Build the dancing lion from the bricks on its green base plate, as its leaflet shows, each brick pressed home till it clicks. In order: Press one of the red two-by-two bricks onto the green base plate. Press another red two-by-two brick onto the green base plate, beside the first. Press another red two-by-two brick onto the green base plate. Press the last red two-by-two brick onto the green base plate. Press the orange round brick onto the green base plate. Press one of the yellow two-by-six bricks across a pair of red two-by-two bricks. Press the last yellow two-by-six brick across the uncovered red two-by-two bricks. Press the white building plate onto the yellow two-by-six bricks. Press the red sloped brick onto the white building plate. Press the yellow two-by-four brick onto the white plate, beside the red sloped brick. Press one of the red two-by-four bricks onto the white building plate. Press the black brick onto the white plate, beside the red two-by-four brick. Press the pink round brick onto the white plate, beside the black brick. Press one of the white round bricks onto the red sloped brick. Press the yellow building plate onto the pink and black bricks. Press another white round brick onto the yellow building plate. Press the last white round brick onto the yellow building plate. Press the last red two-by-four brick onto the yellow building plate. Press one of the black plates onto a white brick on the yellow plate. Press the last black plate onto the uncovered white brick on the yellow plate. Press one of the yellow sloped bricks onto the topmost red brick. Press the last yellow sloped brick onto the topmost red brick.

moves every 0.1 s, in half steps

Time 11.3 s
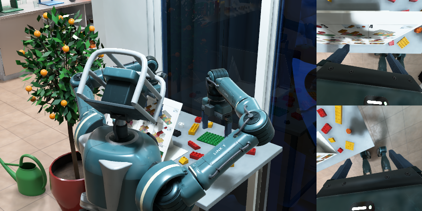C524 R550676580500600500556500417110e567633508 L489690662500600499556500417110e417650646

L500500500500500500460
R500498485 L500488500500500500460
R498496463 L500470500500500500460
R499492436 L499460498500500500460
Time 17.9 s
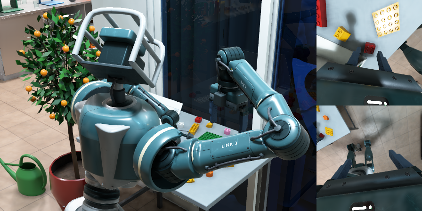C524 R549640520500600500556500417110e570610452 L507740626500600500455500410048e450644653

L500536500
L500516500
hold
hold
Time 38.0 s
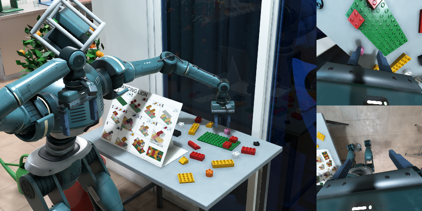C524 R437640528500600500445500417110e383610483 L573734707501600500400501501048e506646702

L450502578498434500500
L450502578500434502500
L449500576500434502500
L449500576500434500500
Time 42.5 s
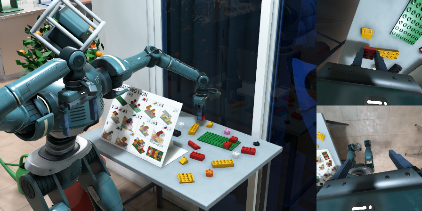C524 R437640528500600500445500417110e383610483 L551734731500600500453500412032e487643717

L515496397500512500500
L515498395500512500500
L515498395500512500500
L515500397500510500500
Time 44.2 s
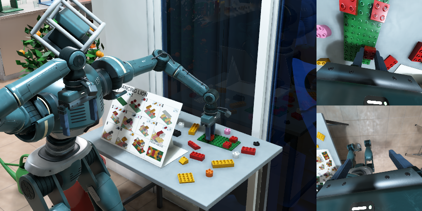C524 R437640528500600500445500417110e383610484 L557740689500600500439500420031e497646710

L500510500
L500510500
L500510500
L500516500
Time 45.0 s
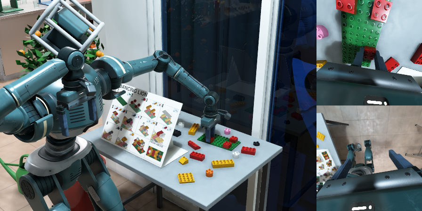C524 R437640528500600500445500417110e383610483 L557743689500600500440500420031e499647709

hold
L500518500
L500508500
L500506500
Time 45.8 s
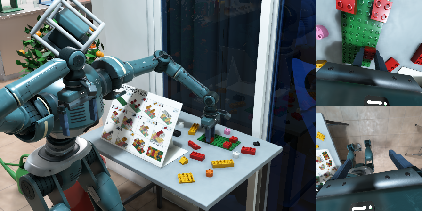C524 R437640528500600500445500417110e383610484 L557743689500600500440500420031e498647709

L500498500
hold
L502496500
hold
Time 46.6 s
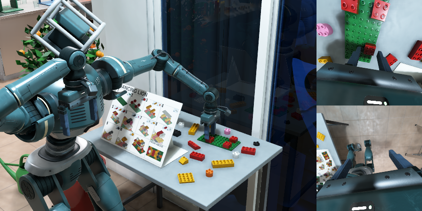C524 R437640528500600500445500417110e383610484 L556737690500600501439500420048e496645711

L453466570502504504500
L440480591502504506500
L434494595502506506500
L432500597504506506500
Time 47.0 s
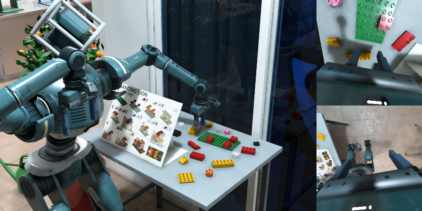C524 R437640528500600500445500417110e383610484 L544734709496600503436500423048e484641719

L432500597504506506500
L434500595504504506500
L434502597504504504500
L434502597504504504500
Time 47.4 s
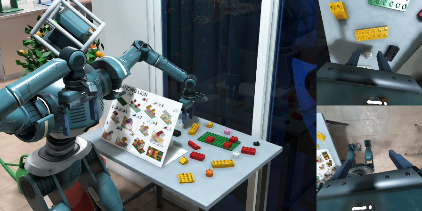C524 R437640528500600500445500417110e383610484 L530734729493600506434500425048e473637723

L434500597504504506500e457492512
L434500597504506506500e456496510
L434502597504506504500
L434502597504504504500
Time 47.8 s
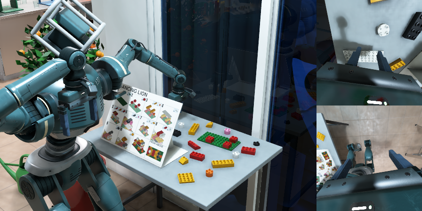C524 R437640528500600500445500417110e383611484 L516733749490599509431500428048e464636725

L434500597504504506500
L434500597506504506500
L436500593506506504500
L442502585504504504500
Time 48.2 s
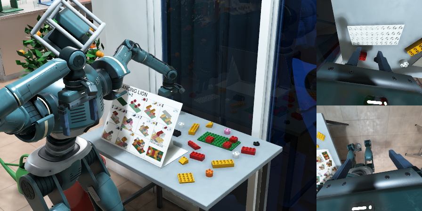C524 R437640528500600500445500417110e383610484 L503733769487598513429500430048e459637726

L451504574504504504500
L464508556
L476508539502502502500
L487506521
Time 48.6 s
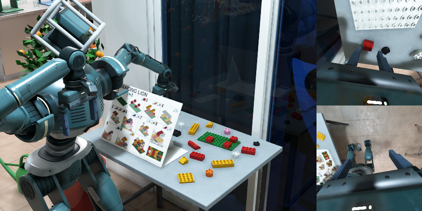C524 R437640528500600500445500417110e383610484 L496735779486598514428500431048e459641727

hold
hold
hold
L504512502502502500500
L508526506
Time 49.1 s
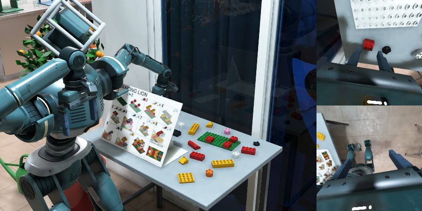C524 R437640528500600500445500417110e383610484 L496736780486598515427500432048e459642727

L508532504
L504528502
L500526500
L500524500
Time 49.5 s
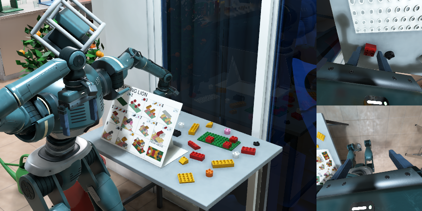C524 R437640528500600500445500417110e383610484 L497742781486598516427500432048e462648726

L500516500e498518498
hold
hold
hold
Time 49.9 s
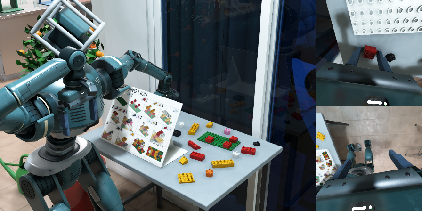C524 R437640528500600500445500417110e383610483 L497744781486598516427500432048e462650726

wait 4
L500500502
hold
L500500500
hold
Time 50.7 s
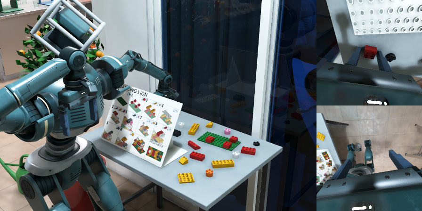C524 R437640528500600500445500417110e383610483 L497744781486598516427500432048e462650726

L498500500500500500460
L500500500500500500460
L500500500500500500460
L500500500500500500466
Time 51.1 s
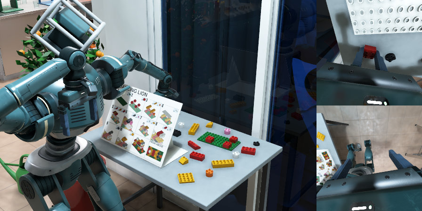C524 R437640528500600500445500417110e383610483 L497744781486598516427500432031e462650726

L500500500
hold
L500486500
L502462500500502500500
L515448483500512500500
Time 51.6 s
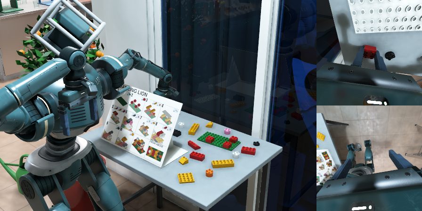C524 R437640529500600500445500417110e383610483 L497740781486598516426500432031e461647726

L542452454500528500500
L563468429500538500500
L574484417500542500500
L576494414498542500500
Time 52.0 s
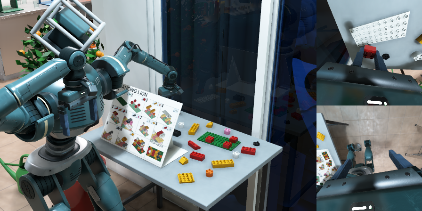C524 R437640528500600500445500417110e383610483 L508733768490598519412500452031e460638726

L578498414498542500500
L578498414500542500500
L578498412500544500500
L578496412500544500500
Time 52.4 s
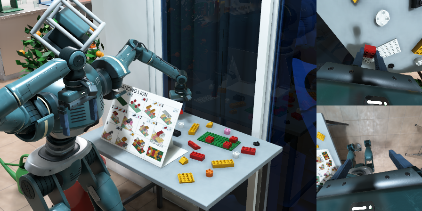C524 R437640528500600500445500417110e383610483 L524733750496598521402500481031e467636725

L578496414500542500500
L578498414500542498500e543514488
L576498414500542500500e543518486
L578496412500542500500e549518482
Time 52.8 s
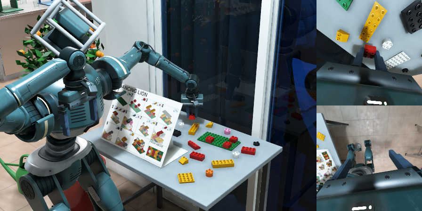C524 R437640528500600500445500417110e383610484 L540732732502598521401500512031e476639722

L578496410500542500500e553518480
L576500412500542500500
L576500414500542498500
L572506419500540498500
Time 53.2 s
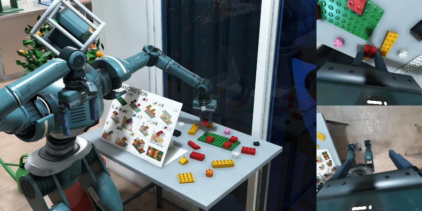C524 R437640528500600500445500417110e383610483 L556732714508598519409500542031e487642717

L563514429500536500500
L546524450500528500500
L525530473500518498500
L510528490
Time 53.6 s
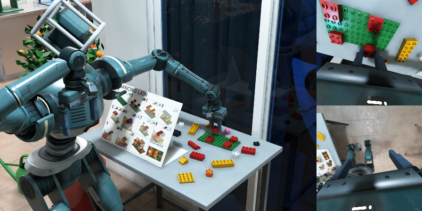C524 R438640528500600500445500417110e383610483 L566737702512598517420500560031e497645711

L502514498500502500500
hold
L500500500
L500500500
L500502500
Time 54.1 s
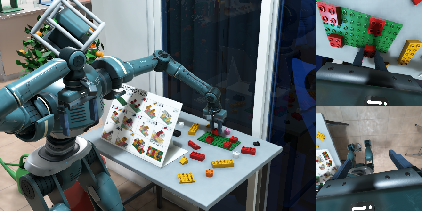C524 R437640528500600500445500417110e383610483 L567739702513598517420500560031e498646710

L500506498
L500510498
L500512498
L500510500
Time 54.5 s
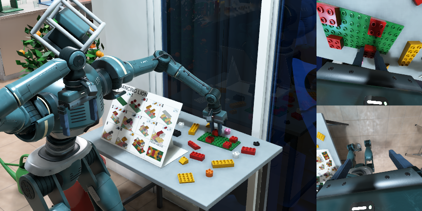C524 R437640528500600500445500417110e383610483 L567740702513598517420500560031e498646709

L500510500
L500512500
L500520498
L500524498
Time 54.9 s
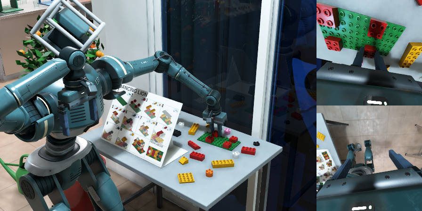C524 R437640528500600500445500417110e383610483 L567742702513598517420500560031e499647708

L500530500
L500530500
hold
L500524498
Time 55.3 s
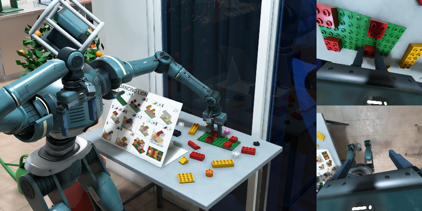C524 R437640528500600500445500417110e383610483 L567743702513598517420500560031e500647708

L500510498
L500504498
hold
hold
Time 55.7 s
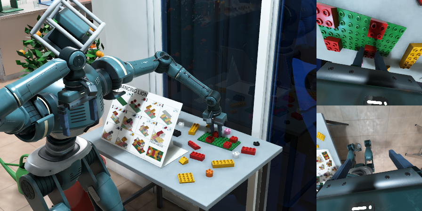C524 R437640528500600500445500417110e383610484 L567743702513598517420500560031e499647708

hold
L500502500
L500502500498502502517
L500500500
L500498500500500500500
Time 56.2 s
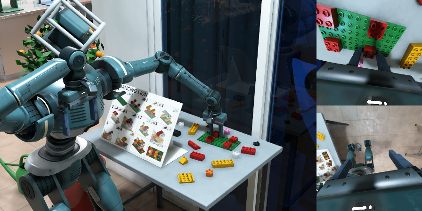C524 R437640528500600500445500417110e383610484 L567743702512598516421500561047e500647708

L500496500
L500496500
hold
L498486500
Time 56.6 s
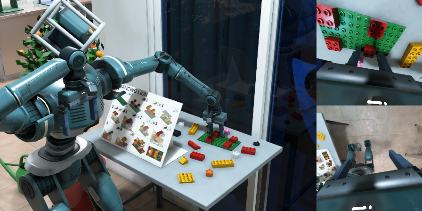C524 R437640528500600500445500417110e383610483 L567742702513598517420500561048e499647708

L498468498498496502500
L505458476494486504500
L515460437488472507500
L524474407484462509500
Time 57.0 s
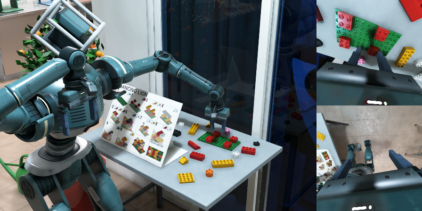C524 R437640529500600500445500417110e383610483 L568735696508599514415500552048e499646708

L527490391482458509500
L527502387482458507500
L525506385484460505500e547508444
L515508385488470503500
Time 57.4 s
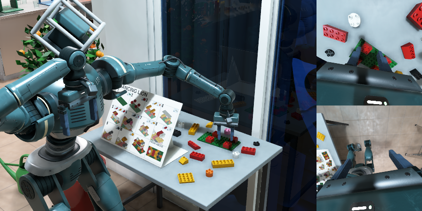C524 R437640529500600500445500417110e383610483 L574734670500600502402500521048e509649698

L501508386
L477510393
L453508402498500500500
L440504409
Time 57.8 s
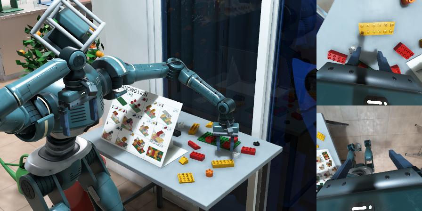C524 R437640528500600500445500417110e383610483 L567736648500600500402500518048e514650691

L438498409
L446488402e519496471
L459478398
L466480405
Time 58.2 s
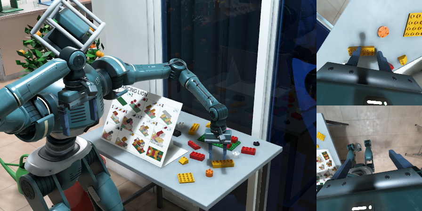C524 R437640528500600500445500417110e383610484 L557733627500600500402500518048e517650686

L464492420
L461506442
L464516468
L475516487500500500500
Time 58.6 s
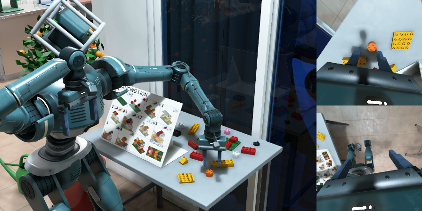C524 R437640528500600500445500417110e383610484 L549735617500600500402500518048e520651680

L488510497
hold
hold
hold
L498516502
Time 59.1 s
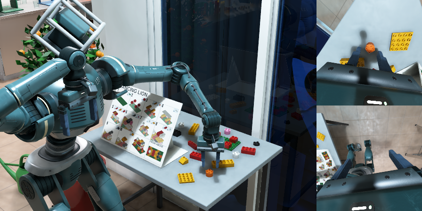C524 R437640528500600500445500417110e383610484 L549735617500600500402500518048e520652680

L496530504
L496536504
L498530502
L498528500
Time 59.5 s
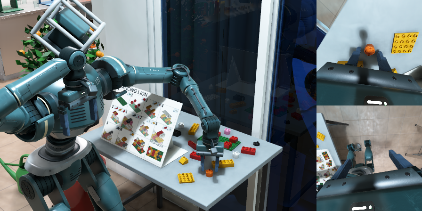C524 R437640528500600500445500417110e383610484 L548742617500600500402500518048e520654679

L500526500e504504490
L500516500
hold
hold
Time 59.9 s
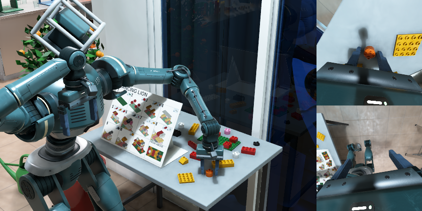C524 R437640528500600500445500417110e383610483 L548745617500600500402500518048e520655678

hold
L500500500500500500460
L500500500500500500460
L500500500500500500460
L500500500500500500462
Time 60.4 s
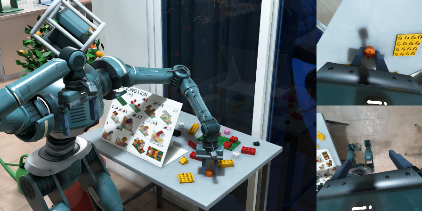C524 R437640528500600500445500417110e383610483 L548745617500600500402500518034e520655678

hold
hold
L500488500
L500466502
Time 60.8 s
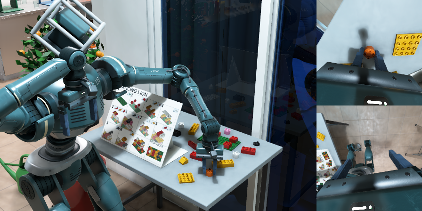C524 R437640528500600500445500417110e383610483 L548744617500600500402500518031e520654678

L501452520500496500500
L502452554500492500500
L504464584500490500500
L505480600500490500500
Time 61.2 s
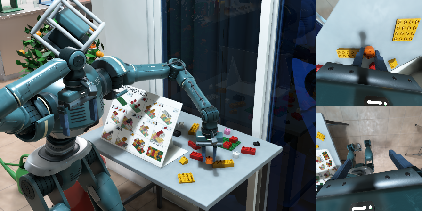C524 R437640528500600500445500417110e383610483 L549734630500600500401500512031e516650688

L505492606500490502500
L505498608500490502500
L505498608500488500500
L503498608502488500500
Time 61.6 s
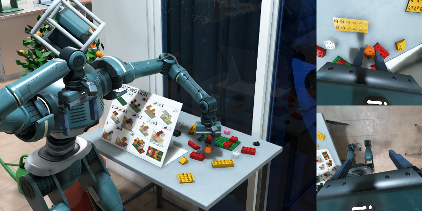C524 R437640528500600500445500417110e383610483 L550734652500600500400500504031e506647702

L505498610502490500500
L505498608500490500500
L505498608500488500500
L505498608500488500500
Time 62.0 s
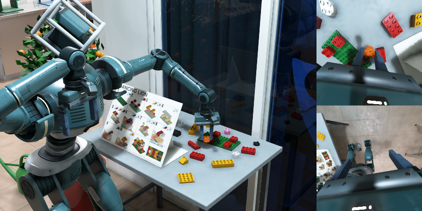C524 R437640528500600500445500417110e383610483 L551733675500600500400500497031e496645711

L505498608500490500500
L505502606500490500500
L504508596500490500500
L504516582502490500500
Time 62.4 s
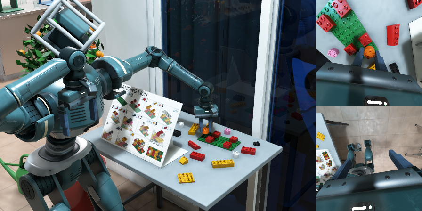C524 R437640528500600500445500417110e383610483 L552734696500600500401500489031e490643716

L503524560502492500500
L501530532
L502526510
L500514502
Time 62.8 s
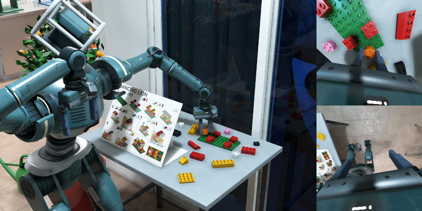C524 R437640528500600500445500417110e383610483 L552739702500600500401500487031e491643715

hold
hold
hold
L500502500
L500506500
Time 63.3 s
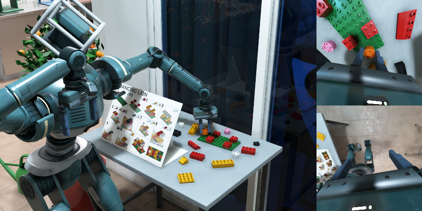C524 R437640528500600500445500417110e383610483 L552739702500600501401500487031e491643715

L500510500
L500510500
L500510500
L500512500
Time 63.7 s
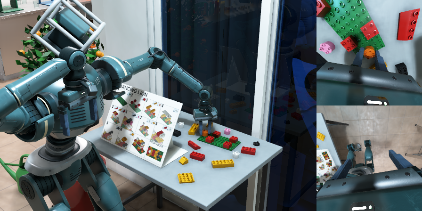C524 R437640528500600500445500417110e383610483 L552741702500600501401500487031e492644714

L500516500500502500500
L500520500
L500526500
L500526500500500500500
